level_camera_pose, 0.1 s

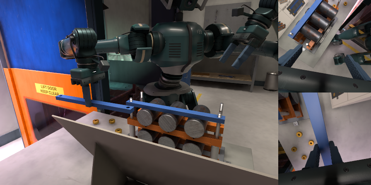R -168 210 546, 0 100 0, -45 0 -89, 25. L 308 90 585, -49 87 6, 12 0 99, 110. Base. Camera 417, -1 31 95, 100 2 0
R458553386500600500455500411025 L577522396451587506512500599110 B500500500

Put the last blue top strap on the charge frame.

R474547388500600500455500411000 L577522396451587507513500599110
